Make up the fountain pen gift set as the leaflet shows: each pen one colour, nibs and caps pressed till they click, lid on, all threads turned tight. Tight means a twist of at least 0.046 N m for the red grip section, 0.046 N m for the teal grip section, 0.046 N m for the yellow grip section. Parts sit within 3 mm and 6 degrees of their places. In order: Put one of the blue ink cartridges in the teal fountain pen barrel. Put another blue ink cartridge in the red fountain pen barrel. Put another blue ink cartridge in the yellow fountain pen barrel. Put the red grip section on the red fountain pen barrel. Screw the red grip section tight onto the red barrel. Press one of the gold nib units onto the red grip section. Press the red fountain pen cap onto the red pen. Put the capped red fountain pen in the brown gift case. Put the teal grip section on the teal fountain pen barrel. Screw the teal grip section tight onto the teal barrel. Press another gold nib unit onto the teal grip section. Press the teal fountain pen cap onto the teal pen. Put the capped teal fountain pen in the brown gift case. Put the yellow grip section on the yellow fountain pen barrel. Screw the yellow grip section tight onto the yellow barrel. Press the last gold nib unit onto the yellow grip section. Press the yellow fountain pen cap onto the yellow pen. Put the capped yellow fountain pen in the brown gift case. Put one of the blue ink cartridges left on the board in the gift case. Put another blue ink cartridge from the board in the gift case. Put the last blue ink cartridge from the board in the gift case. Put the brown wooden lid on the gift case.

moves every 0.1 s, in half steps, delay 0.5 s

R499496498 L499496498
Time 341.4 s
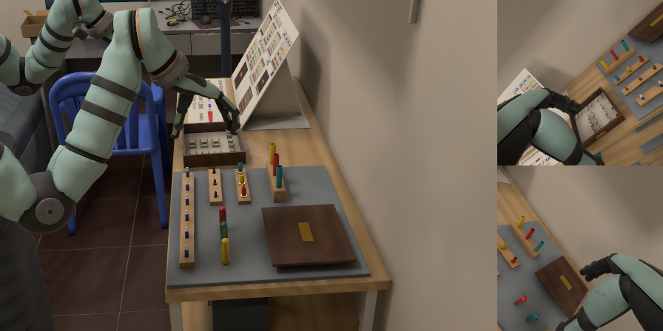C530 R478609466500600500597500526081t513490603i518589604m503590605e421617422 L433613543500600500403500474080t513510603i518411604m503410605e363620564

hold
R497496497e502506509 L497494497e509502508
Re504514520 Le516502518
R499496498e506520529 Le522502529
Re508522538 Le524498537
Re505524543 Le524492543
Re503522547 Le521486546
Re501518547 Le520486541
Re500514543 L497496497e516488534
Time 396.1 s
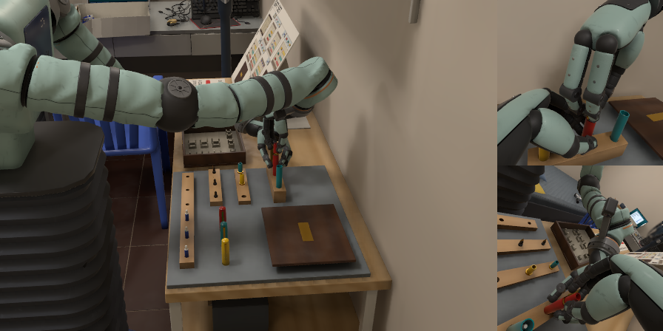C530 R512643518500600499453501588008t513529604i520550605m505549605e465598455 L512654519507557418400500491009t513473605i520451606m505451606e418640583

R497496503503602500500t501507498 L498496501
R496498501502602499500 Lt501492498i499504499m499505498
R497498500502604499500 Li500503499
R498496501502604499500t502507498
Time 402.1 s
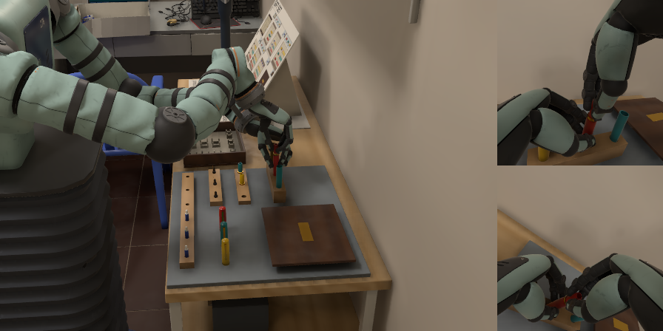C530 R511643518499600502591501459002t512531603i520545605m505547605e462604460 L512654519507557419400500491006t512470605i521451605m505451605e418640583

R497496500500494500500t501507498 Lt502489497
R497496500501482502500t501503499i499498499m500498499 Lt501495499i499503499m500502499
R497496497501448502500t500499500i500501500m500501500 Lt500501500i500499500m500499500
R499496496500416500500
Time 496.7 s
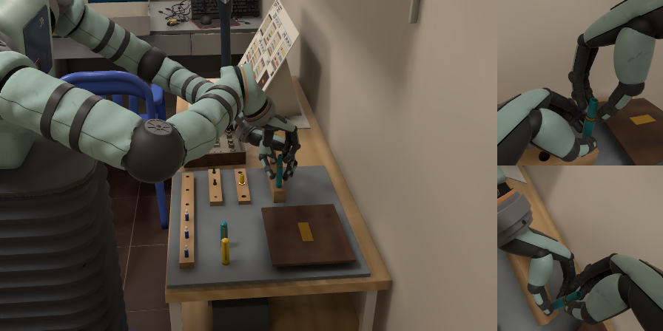C530 R513643505499600498580502560012t512528604i521552605m505551605e461598425 L513654506507558419400500491016t512474604i520445605m506445605e434623592

R497496503501398502500
R496496501500404500500
R494494502500440500500
hold
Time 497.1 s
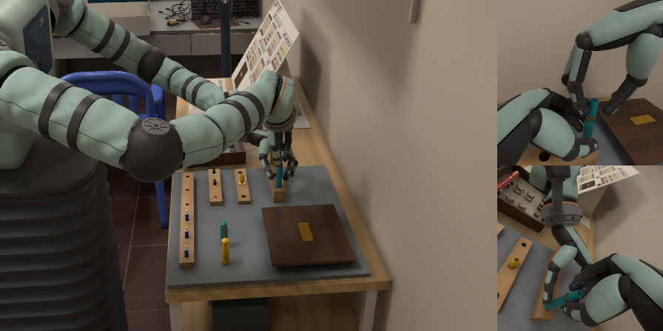C530 R513643504500600498515502599015t513526604i521553605m505554605e463598431 L513654506507558419400500491018t512476605i520445605m506445605e434623592

hold
hold
hold
hold
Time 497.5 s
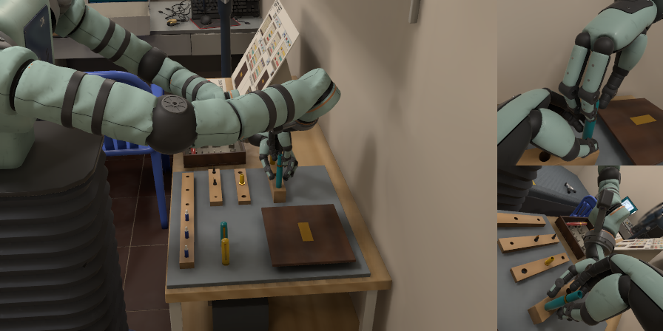C530 R514643505500600501445499584016t513525605i520554605m505554606e466594450 L513654506507558419400500491018t512476605i520445605m506446605e434623592

R498498501t500506500i500496501m500494500 Lt500494500i500506500m500506500
R498498501500504500500
R497496500500506500500t500506500i500495500m500494500 Lt500494500i500506500m500506500
R495496497500514500500t500503499i500498499m500498499 Lt500494500i499506500m500506500
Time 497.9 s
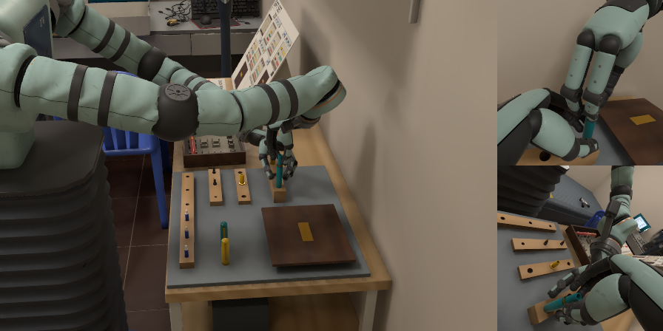C530 R513643505500600500443500582016t513525605i520554605m505554606e466594451 L513654506507558419400500491018t512476605i520445605m506446605e434623593

R495496497500550500500t501507498i500496499m500497499 Lt501497499i499502499m500502499
R497498497499586498500t501510496i499495498m500496497 Lt501493497i499503498m499503498
R496498495502600499500t501511496i499494498m500496498 Lt502488496i499504498m499504497
R495496497502602499500i499493498 Lt502487495i499505498m499505497
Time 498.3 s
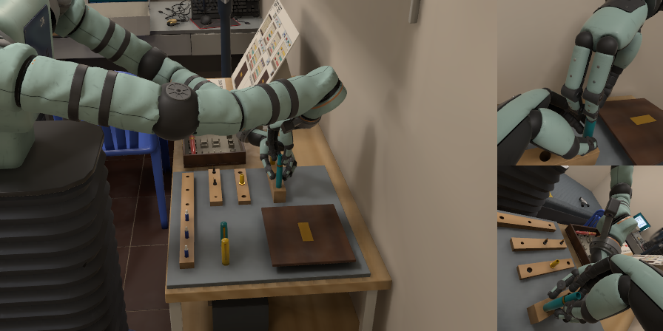C530 R514643505500600500444500583008t513530605i520551606m505549606e466594451 L513654506507558419400500491009t512472605i521449606m506450606e434623593

R496496501502602499500t503508497 Lt502488496
R497496503503604500500 Li499506498
R497496503502602499500
R497496503502602499500
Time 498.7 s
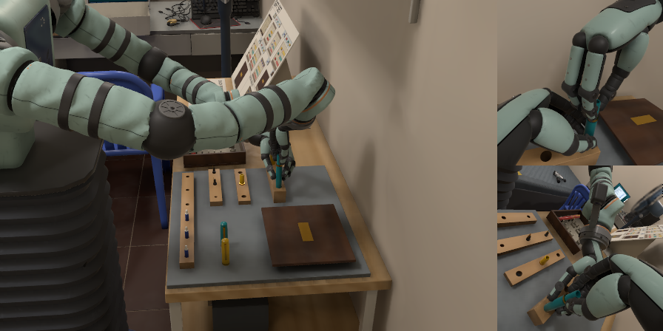C530 R513643505500600498487502599002t512533604i520549605m505546604e463598433 L513654506507558419400500491007t512471605i520451605m506451605e434623593

R497496503503604497500
R498496501500604497500
R498496501499604498500t505508497
R500496503497604497500
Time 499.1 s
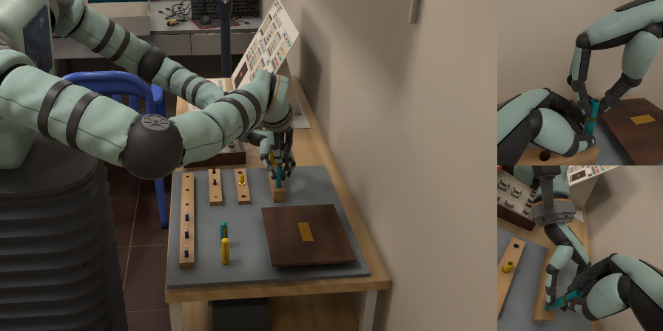C530 R513643505499600499561502579000t511534603i521549606m506545604e462594424 L513654506507558419400500491006t512470604i520451605m505451605e434623593

R500496503497604497500
R498494501497596497500e510490589
R497494500496558498500 Lt501490497
R497494500497520500500
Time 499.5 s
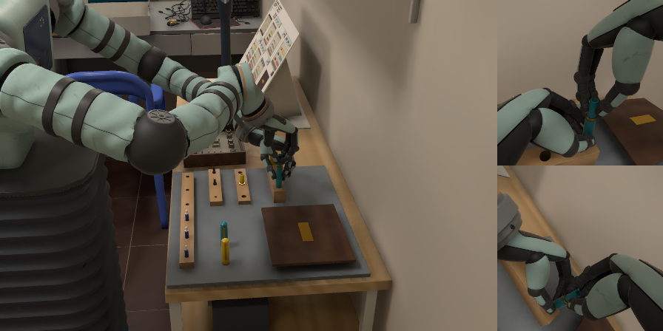C530 R513643505498600501599501512000t511534603i521549606m506545604e464596433 L513654506507558419400500491006t512470604i520451605m505451605e434623593

Rt504507498
Rt504505499m500500501
L496498498
hold
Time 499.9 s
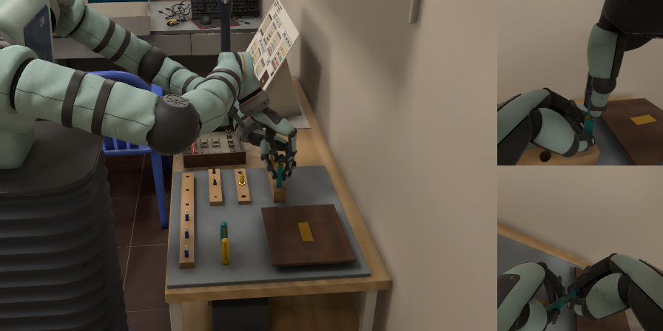C530 R513643505500600501583501444000t512533603i521549606m505544604e466595449 L513654506507558419400500491006t512469604i520450606m505451605e434623592

R497496500500498500500t502503499i499498499 Lt500495499i499504499m500503499
R497496500500492500500t500501499i500501500m500500499 Lt500501500i500501500m500501500
R499496498500466500500t500499500i500501500m500501499 Li500499500m500499500
R497496497500430500500t500499500i500502500m500502500 Lt500502500i500498500m500498500
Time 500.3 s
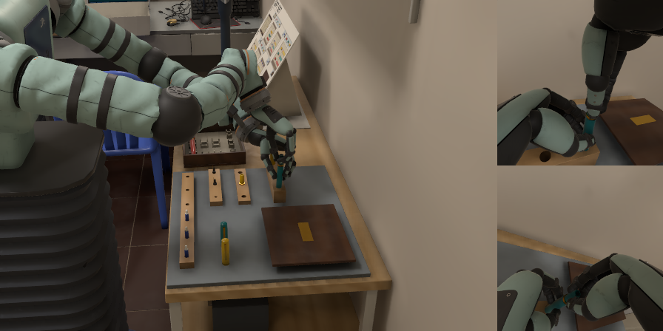C530 R513643505500600500580500440001t512533604i521548605m506545604e466595450 L513654506507558419400500491006t512469604i520450606m505451605e434623593

R497496497500406500500t500498500i500502500m500503500 Lt500502500i500498500m500498500
R497496497501398502500t500497500i500503500m500504501 Lt500503500i500497500m500497500
R497498497503396500500t500495500i500504500m500508501e486494425 Lt500503500i500497500m500496500
R499498498503396500500t501496500i500502500m500506501 Lt500503500
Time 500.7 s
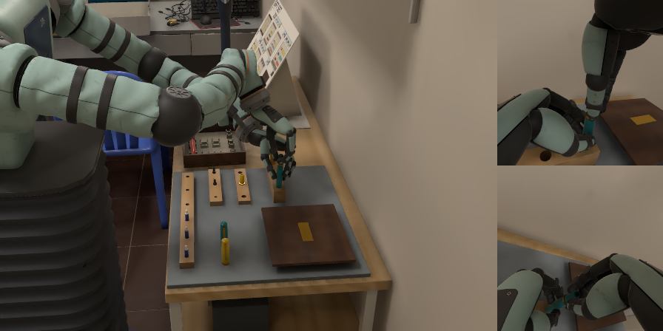C530 R513643506499600500584500446003t512532604i521549606m505544604e466596447 L513654507507558419400500491008t512471605i521449606m505450606e434623593

R499496498501396502500
R499496498501398502500t501498500
R500496500503398500500m500501500 Lt501501500
R502496499503398500500
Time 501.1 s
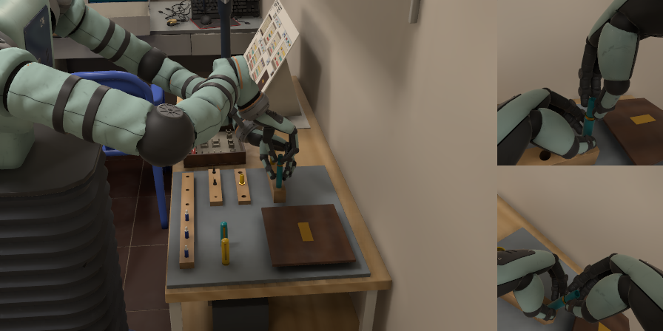C530 R513643505499600499599501514008t512529604i521552606m505548604e463596430 L512654506507558419400500491013t512473604i521447606m505448606e434623593

R500496500501398502500
R498496501503396503500
R498496504503396503500
R498496504501398502500
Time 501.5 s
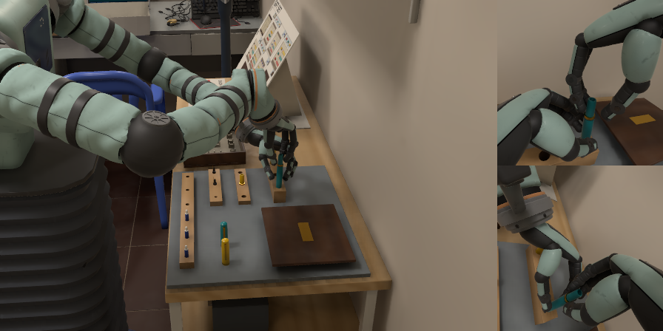C530 R513643505500600498560502580015t513526604i521554606m505553605e462594424 L513654506507558419400500491018t512475604i521445606m505445605e434623592

R494494502500420500500
R494494502500462500500
hold
R495496497497500500500
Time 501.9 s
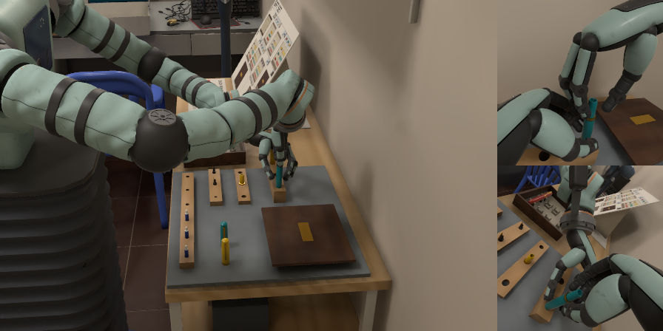C530 R513643504500600499485501599016t513525604i521554606m505554605e465596438 L513654506507558419400500491018t513476604i521445606m505445605e434623592

hold
hold
R497496503500502500500t500504500i499494499m500496500 L498496501t500495500i499507500m500505500
R498496504500504500500
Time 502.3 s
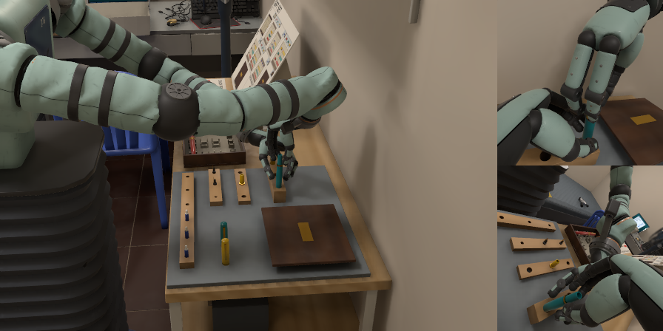C530 R513643505500600501442499581016t513525604i521554606m505554605e467593451 L513654506507558419400500491018t513476604i521445606m505445605e434623593

R497496503500506500500i500494500m500496500 Lt500495500i500508499m500506500
R496496498500516500500t500503500m500496500 Lt500495500i500508499m500506500
R496498495499550498500t500503500i500501500 Lt500501500i500502499m500506500
R495498494499584498500t500502499i499499499m500500499 Lt500498499i499503499m500501499
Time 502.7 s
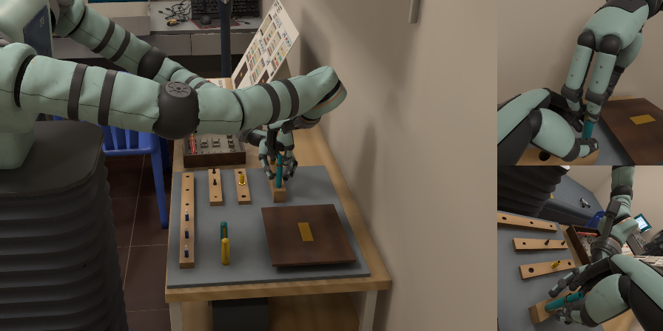C530 R513643505500600500442500582016t513525604i521553606m505553605e467593451 L513654506507558419400500491018t513476604i521445606m505445605e434623593

R495498494502600499500t500505498i499497498m500499498 Lt501493498i498505498m500502498
R495498497503604500500t501508497i499495498m500497498 Lt501488496i498507497m500503497
R496496501503602500500 Lt501488496i498508497m500505497
R497496503502602499500
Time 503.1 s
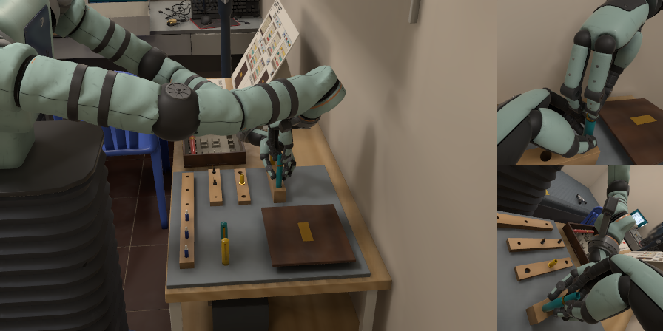C530 R514643505500600499453501588006t513529604i521548606m505548605e466595444 L513654507507558419400500491008t513472605i521451606m505451606e434623593

R497496503502602499500i499496499 L497498500t501490497
R497496503502602499500 Lm499505498
R497496503502604499500m499497499
R498496501500604497500t502507498
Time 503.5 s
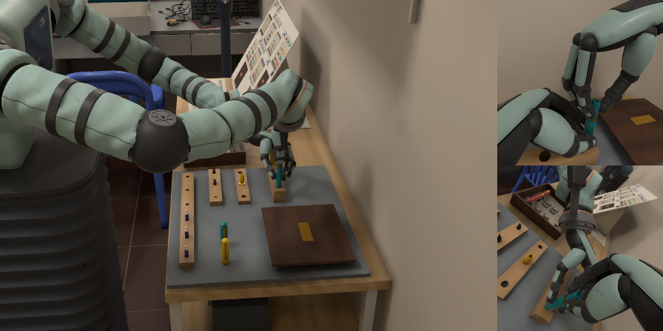C530 R513643504499600498527502596003t512532603i520547604m506548604e462594425 L513654506507558419400500491006t513470604i520451606m506451605e434623593

R498496501499604498500
R498496501499604498500
R498496501497602500500
R498496501497596500500e509488590
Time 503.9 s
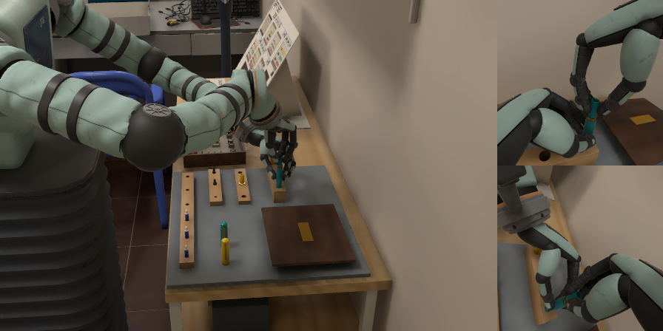C530 R513643505499600499587501550003t512532603i520547605m506547604e463592426 L513654506507558419400500491006t512470604i520451606m506451605e434623592

R497494500496560498500
hold
hold
hold
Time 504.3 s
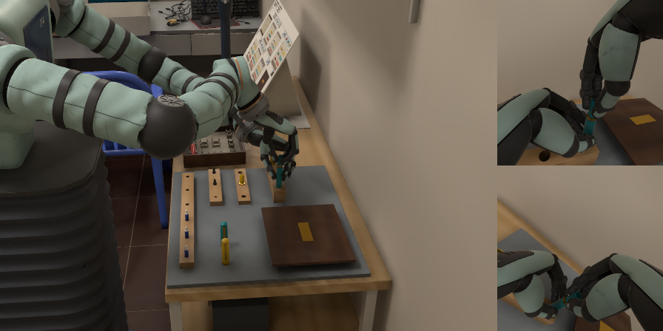C530 R513643505499600501596501473002t512532603i520547605m505547604e466593442 L513654506507558419400500491006t512470604i520451606m505451605e434623592

hold
R497496500500494500500t502506498 Lt501493498i499506498m500504499
R497496500500482500500t501502500i500499500m500499500 Lt500498499i500502499m500501499
R499496498501450502500t500499500i500501500m500501500 Lt500501500i500499500m500499500
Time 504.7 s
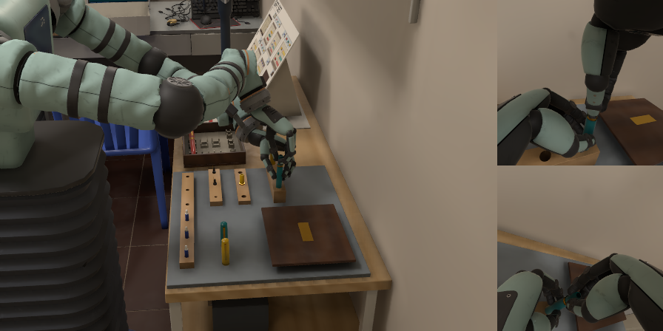C530 R513643505500600500580500440002t512532603i520547605m505547604e467591449 L513654506507558419400500491006t513470604i520451606m505451605e434623592

R497496497501416502500t500499500i500501500m500502500 Lt500501500i500499500m500499500
R496498495500400500500t500498500i500502500m500503500 Lt500502500i499498500m500498500
R497498497500396500500t500498500i500502500m500503500 Lt500503500i500498500m500497500
R497498497501396502500t500498500i500503500m500503500 Lt500504500i500496500m500495500
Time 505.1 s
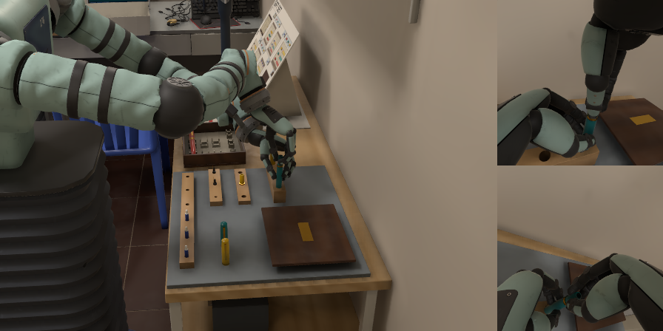C530 R513643505500600500583500444002t512532603i520547605m505547604e467592448 L513654506507558419400500491006t513470604i520451606m505451605e434623592

R499498498501396502500 Lt500503500i500497500
R499498498503396500500t500498500i500503500m500502501 L498496501m500498500
R499496498503396500500t501498500m500502501
R500496497503398500500t501497501 Li500500499
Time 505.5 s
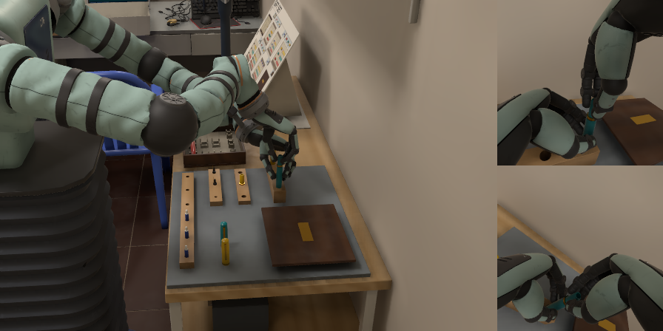C530 R513643505499600499600501504007t512530604i520549605m505549604e464593432 L513654506507558419400500491010t513472604i520448606m505450605e434623592

R500496500501398502500i500501500m501502500 Lt500501500
R500496503501396502500
R500496503501396502500
R498496501501398502500
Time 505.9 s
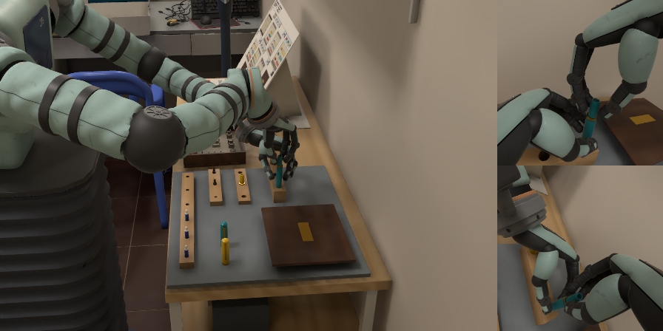C530 R513643505500600498567502574012t512528604i520552605m505552605e462592423 L513654506507558419400500491017t512475604i520445606m505446605e434623592

R496496501501406502500
R494496502500440500500
hold
hold
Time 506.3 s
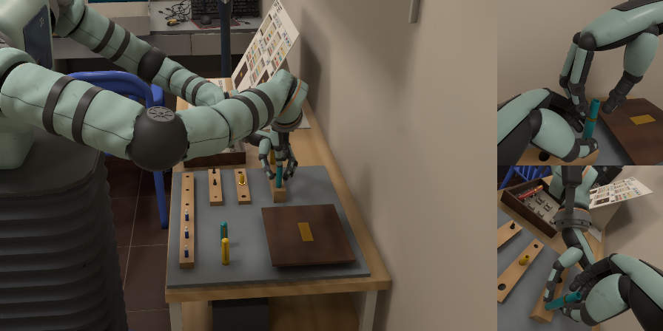C530 R513643504501600499494501600016t513525605i520553605m505554605e465595435 L513654506507558419400500491017t512476604i520445605m505446605e434623592

R495496497498500501500
hold
R497498500
hold
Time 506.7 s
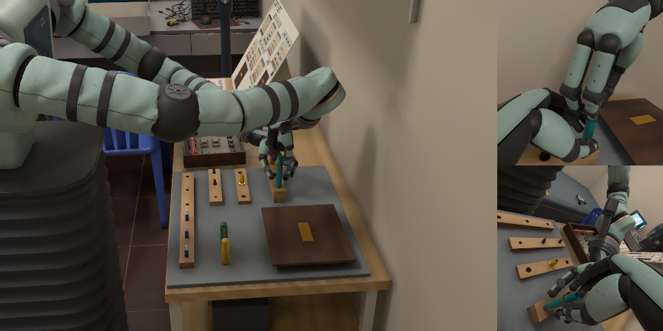C530 R513643505501600501442500582016t513525605i520553605m506554605e467593450 L513654506507558419400500491018t512476604i520445605m505446605e434623592

Rt500504499i500498500m500498500 Lt500498500i500502500m500502500
R496496498500502500500t500506499i500496500m500496500 Lt500496500i500504500m500505500
R497496497500504500500t500506500
R497496497499506498500i500496500m500496500 Lt500496500i500504500m500505500
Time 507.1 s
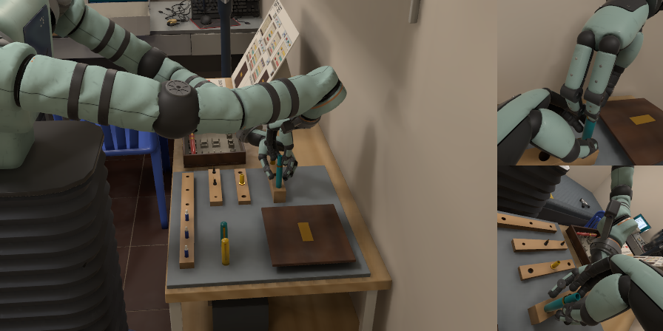C530 R513643505500600500442500582016t513525605i520553605m506554605e467592451 L513654506507558419400500491018t512476604i520445605m505446605e434623592

R497498500499514498500t500499500i500499500m499500500 Lt500496500i500504500m500505500
R496498501500550500500t500503499i499498500m500498500 Li500504500m500503500
R496498498500586500500t501507497i499497499m500497499 Lt500499499i500501499m500501499
R495496497502600499500e485502400 Lt501494498i499502499m500502498
